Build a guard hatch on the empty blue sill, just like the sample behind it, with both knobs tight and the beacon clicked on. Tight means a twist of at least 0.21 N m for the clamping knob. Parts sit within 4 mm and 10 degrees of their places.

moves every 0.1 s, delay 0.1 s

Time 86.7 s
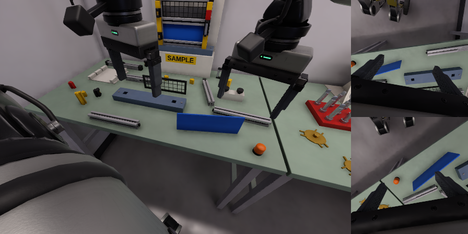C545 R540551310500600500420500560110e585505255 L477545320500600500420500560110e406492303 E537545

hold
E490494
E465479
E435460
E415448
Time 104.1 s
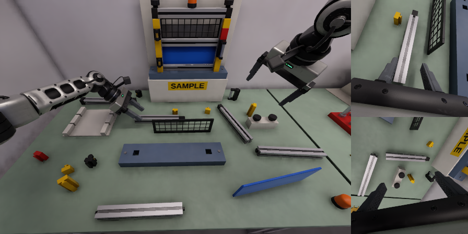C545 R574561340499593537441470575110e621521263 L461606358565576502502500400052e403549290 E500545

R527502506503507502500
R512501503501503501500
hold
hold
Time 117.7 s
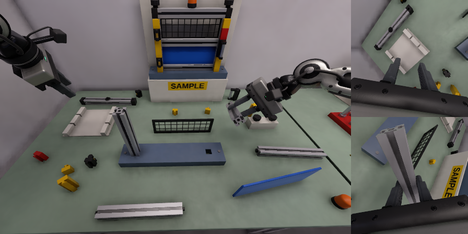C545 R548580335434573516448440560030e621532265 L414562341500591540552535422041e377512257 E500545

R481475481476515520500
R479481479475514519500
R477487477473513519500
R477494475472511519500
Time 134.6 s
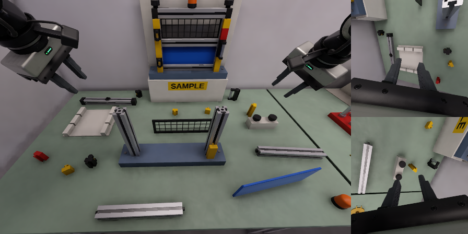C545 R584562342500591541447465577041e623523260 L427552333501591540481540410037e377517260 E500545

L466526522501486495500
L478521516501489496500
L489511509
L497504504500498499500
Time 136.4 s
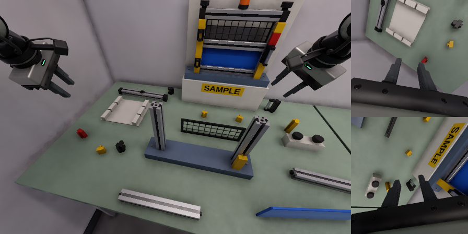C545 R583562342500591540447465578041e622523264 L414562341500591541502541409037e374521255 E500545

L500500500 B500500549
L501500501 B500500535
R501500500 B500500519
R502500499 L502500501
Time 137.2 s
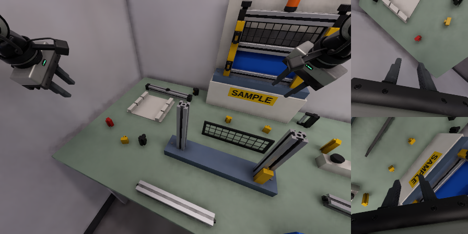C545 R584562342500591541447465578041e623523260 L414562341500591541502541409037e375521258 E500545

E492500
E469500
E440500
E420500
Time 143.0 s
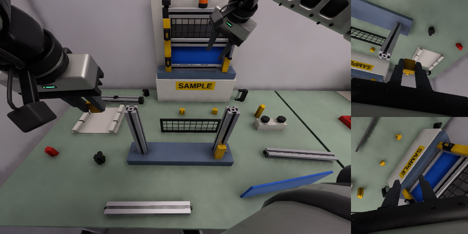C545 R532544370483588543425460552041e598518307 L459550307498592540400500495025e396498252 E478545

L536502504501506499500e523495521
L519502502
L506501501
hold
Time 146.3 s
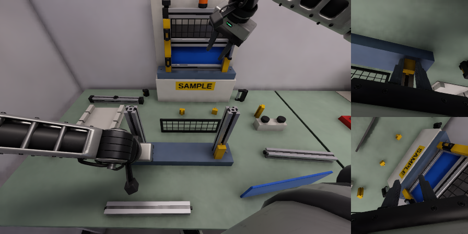C545 R532544370482588543425459552041e598518307 L469609309501591541400500501025e406528271 E478545

hold
hold
hold
L499494496
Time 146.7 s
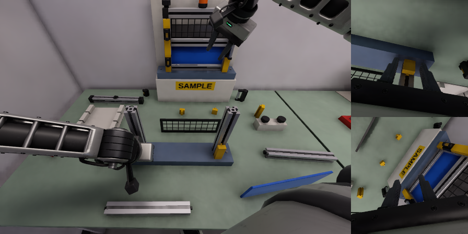C545 R532544370483588543425459552041e598518307 L469609309500592540400499501048e406527272 E478545

L499484488
L489479486501500499500
L470481490
L454486497499498499500
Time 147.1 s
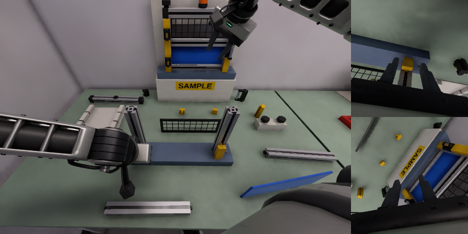C545 R532544370482588543425459552041e598518307 L466603304501591541400500501048e399522266 E478545

L446490503497494498500
L449494506495486495500
L460497506493476491500e480497474
L473498506492470489500e490499486
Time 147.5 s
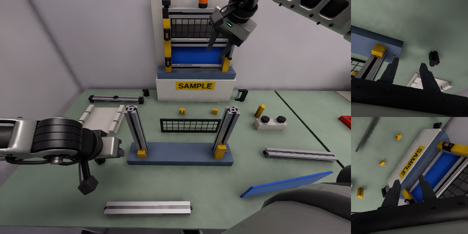C545 R532544370482588543425459552041e598518307 L444599305500593536401506486048e386519251 E478545

L483499505491468490500
L489501505491467492500
L491501505491467493500
L491501504491467493500
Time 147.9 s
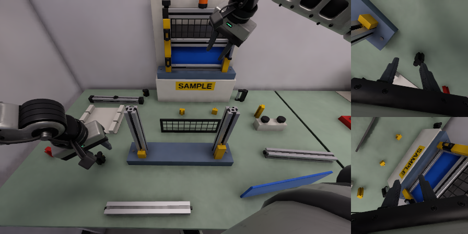C545 R532544370483588543425459552041e598518307 L437599308500597523421514440048e386521251 E478545

L491500504491467494500
L491500505491467496500
L491500505491466497500e506499508
L490501504491466498500e507499509
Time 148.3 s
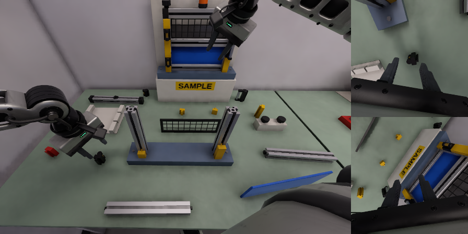C545 R532544370483588543425459552041e598518307 L434599309500599511455510411048e387522253 E478545

L490500504492466499500e507500509
L490500505492467500500e508500510
L491500505491467501500
L491500505491466503500
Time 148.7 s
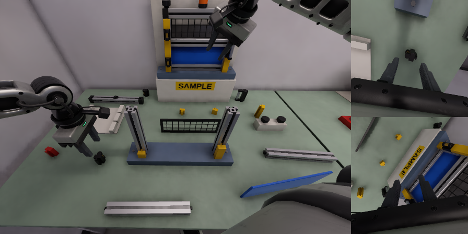C545 R532544370483588543425459552041e598518307 L429599311499600496511496401048e391522258 E478545

L492500504492466504500
L493501504492467505500
L496502504492467506500
L500503504491467507500
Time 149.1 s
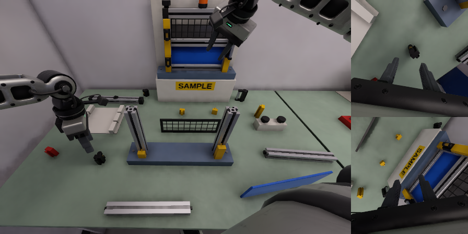C545 R532544370483588543425459552041e598518307 L426599313499599484553487417048e394523261 E478545

L502504503491467509500
L505505503492468510500
L507505503492468511500
L507505503492470511500
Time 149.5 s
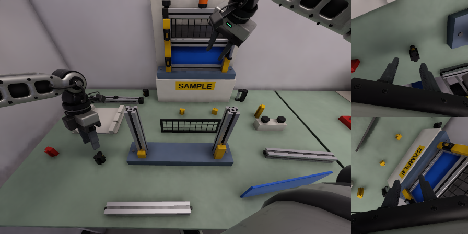C545 R532544370483588543425460552041e598518307 L427601315498596470588487454048e401525268 E478545

L507505503493474510500
L505503502496482508500
L503502501498491504500
L501501500499497501500
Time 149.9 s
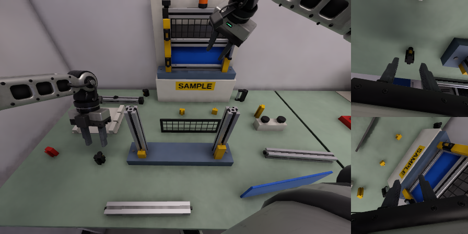C545 R532544370483588543425459552041e598518307 L430603316498592460600499493048e409528273 E478545

hold
hold
L500512494
L499524489500501501500e496506497
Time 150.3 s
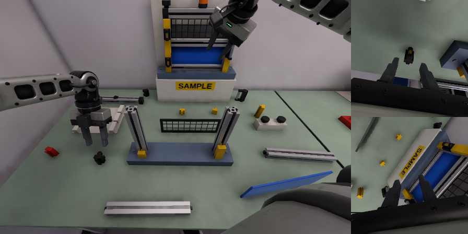C545 R532544370483588543425459552041e598518307 L430603316498591459600499494048e409528274 E478545

L498528487
L499524490
L500516493
L500507497
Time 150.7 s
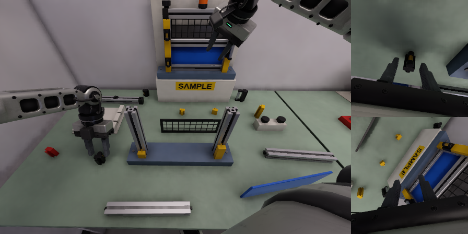C545 R532544370482588543425459552041e598518307 L429615311497591459600500493048e407533272 E478545

L500503499
hold
hold
hold
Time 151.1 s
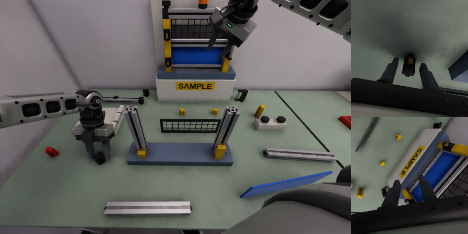C545 R532544370483588543425459552041e598518307 L429616310497591459600500493048e407533272 E478545

L500499500501500500460
L500499500500500500460
L500500500500500500460
L500501500500500500490
L500493500500501500490
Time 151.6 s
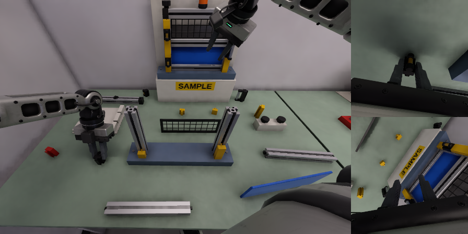C545 R532544370482588543425459552041e598518307 L429616310497591460600500493025e407533272 E478545

L500480500500502500490
L503470500502508497500
L507467500505519491500
L511468500507529488500
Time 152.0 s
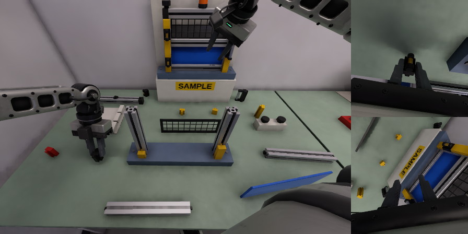C545 R532544370482588543425459552041e598518307 L430606310496593462599497484025e404526270 E478545

L511470500508532488500
L512471500508533490500
L512471500508533491500
L512471500508533491500e493483490
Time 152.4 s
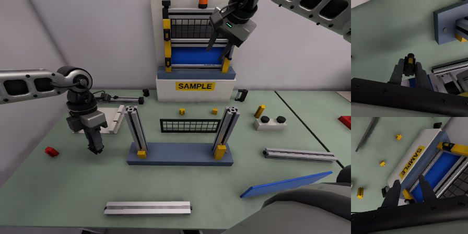C545 R532544370482588543425459552041e598518307 L435595310497596474582487444025e400520266 E478545

L511470500508534492500
L511470500508534494500
L512471500508534496500
L512471500508534497500
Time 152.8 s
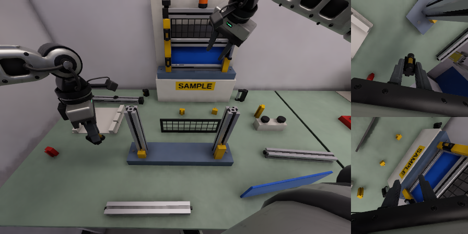C545 R532544370483588543425459552041e598518307 L440582310498599488542490410025e397513261 E478545

L512470500509534498500
L511470500509535499500
L511470500508535500500
L512470501508534501500e500487493
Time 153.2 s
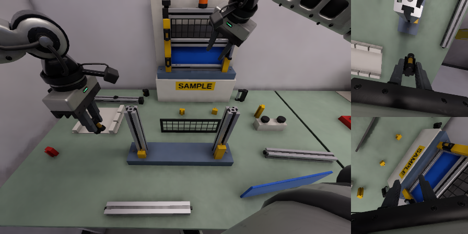C545 R532544370482588543425459552041e598518307 L445567310498600504485503401025e395508257 E478545

L512470500508534502500e501487494
L512471500509534504500e501489495
L513473500509534505500e501490496
L516477499509534506500e503491498
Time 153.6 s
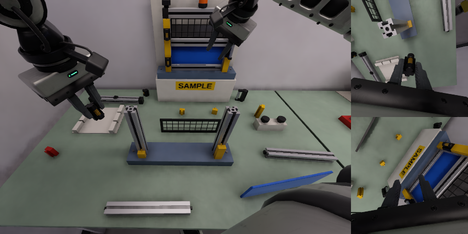C545 R532544370482588543425459552041e598518307 L450556310499599516443512418025e395504255 E478545

L519482499509534507500e505492500
L523490498509533509500
L527498497509533510500
L527501497509531510500
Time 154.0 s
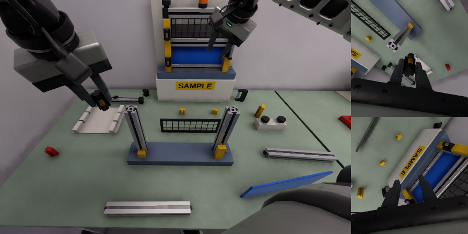C545 R532544370483588543425460552041e598518307 L460548310500595531407511464025e398500256 E478545

L525503497508527509500
L519503498505519507500
L510502499503510504500
L503501499
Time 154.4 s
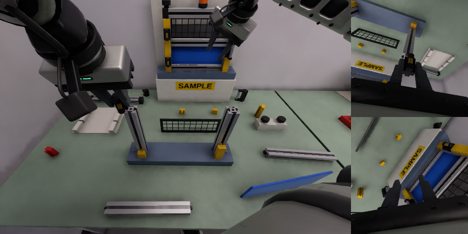C545 R532544370483588543425459552041e598518307 L469549309501592540400501499025e402499259 E478545

L500500499500501500500
hold
hold
hold
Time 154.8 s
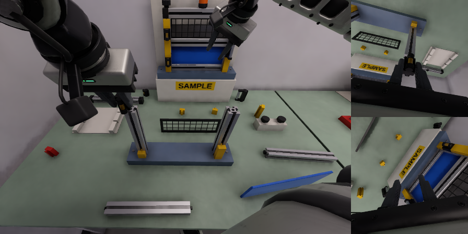C545 R532544370482588543425459552041e598518307 L469549308501591541400500501025e402499259 E478545

L500507500
L501513500500499501500
L501513500
L500510500
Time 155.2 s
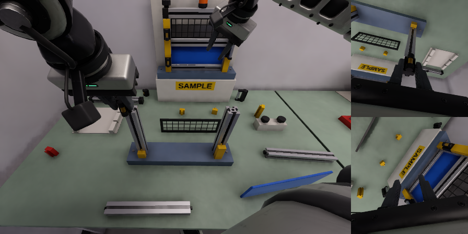C545 R532544370483588543425459552041e598518307 L470553308500591540400500500025e402501261 E478545

L499508500
L500507500
L500505500
L500502500
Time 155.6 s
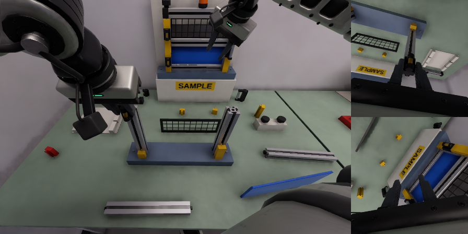C545 R532544370483588543425459552041e598518307 L469556308500591540400500500025e402502261 E478545

hold
hold
L500515500
L500530500e499511505
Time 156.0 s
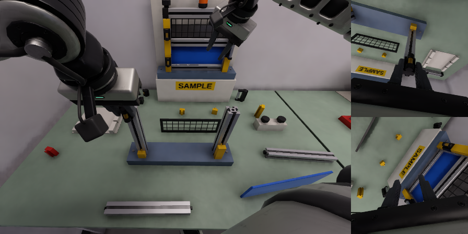C545 R532544370482588543425459552041e598518307 L469559309500591540400499500025e402503262 E478545

L500538500e500515507
L500540500e500518508
L500541500e501520509
L500541500
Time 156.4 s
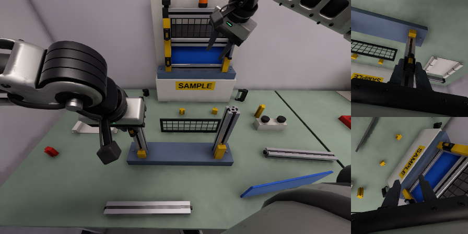C545 R532544370483588543425459552041e598518307 L469576309500591540400500500025e402511265 E478545

L500541500
L500540500
L500536500
L500531500
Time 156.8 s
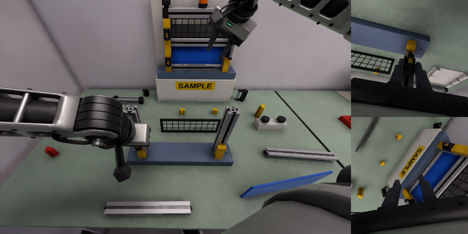C545 R532544370483588543425459552041e598518307 L469593309500591540400500500025e403521269 E478545

L500523500
L500514500
L500507499
hold
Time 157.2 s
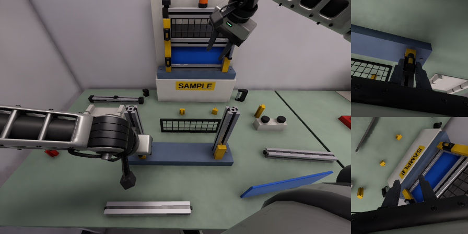C545 R532544370483588543425459552041e598518307 L469600309500591541400500500025e404525270 E478545

hold
R500500501500500501507 L500502500499500500512
hold
R500500500
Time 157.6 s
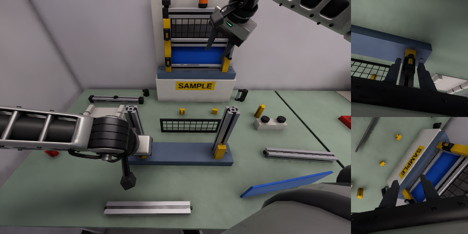C545 R532544371482588543425459552048e598518307 L469600309500591541400500500037e404525270 E478545

hold
R502502500499501500500 L500498498
R516511499496507503500 L500489492501500500500
R531522499493515507500 L497480485501498500500
R543531498490521510500 L482476485500491497500
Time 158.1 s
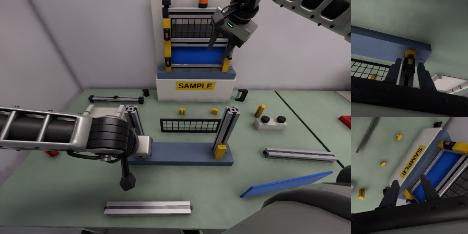C545 R537547370482589541431459559048e602521304 L469597306500591541400500500037e403523268 E478545

R549536498489523510500 L465477490500484495500
R551537498488525509500 L452478495500479493500
R551536498488525509500 L446480497500476492500e464491455
R551536498488526509500 L444481498500474492500
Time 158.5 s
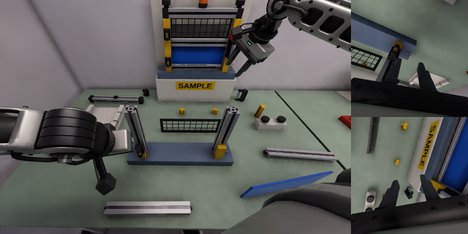C545 R555560370482592533458462582048e609526297 L456588302498591541402506480037e392520258 E478545

R551537498488526508500 L444482498500474492500
R551537498488526507500 L444482499501474492500
R551536497488526506500 L444481499501474492500
R551536498488526505500 L444481499501474492500
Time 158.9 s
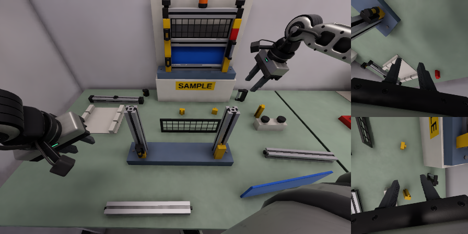C545 R580578369481596522503478598048e615530289 L429579301493591540422520441037e377519231 E478545

R551536498488526504500 L444481499502474492500
R546533498489524503500 L445482499502475492500
R538527498491520502500 L444481499502475493500e496501471
R524516499495512501500 L444481499502474493500e498498476
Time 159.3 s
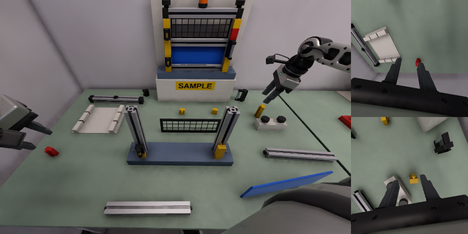C545 R601593368481598512539496592048e614532290 L405571301489592539453530417037e374520216 E478545

R510507500498505501500 L445482499502474493500
L450484499503477493500
R500500500 L459486499503481495500
R500500500500500499500 L475491499501488497500
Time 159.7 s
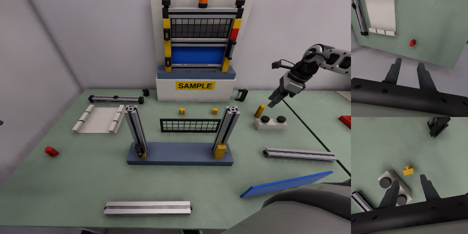C545 R605596368481598510547500589048e613532291 L382563300486591538489536408037e373521209 E478545

L489496500500495499500
hold
hold
L500500500
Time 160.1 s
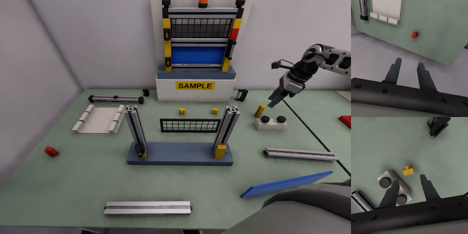C545 R605596368482598510547500588048e613532291 L378562300484592537496537407037e373521209 E478545

hold
R500502500
R498513501500499500500
R495524502499498500500
R494528503499498500500e494502511
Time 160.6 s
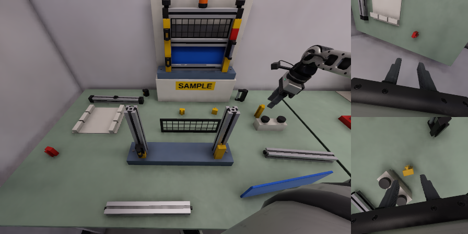C545 R605600368482598510546500589048e612533293 L377562300484592537496537407037e373521209 E478545

R495526503e494501509
R497517502
R499508501
R499503500
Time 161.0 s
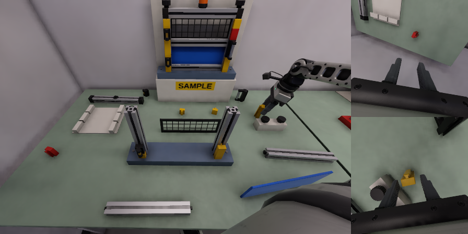C545 R603609369481598509545500589048e610533296 L378562300484592537496537407037e373521209 E478545

hold
hold
hold
R500499500500500500460
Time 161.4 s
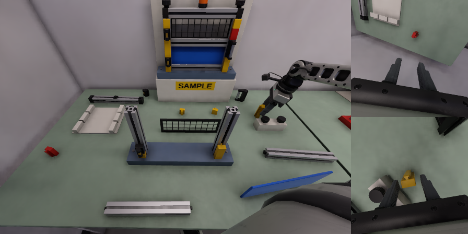C545 R603610369481598509545500589048e610534296 L378562300484592537496537407037e373521209 E478545

R500499500500500500460
R500500500500500500467
hold
R500493500
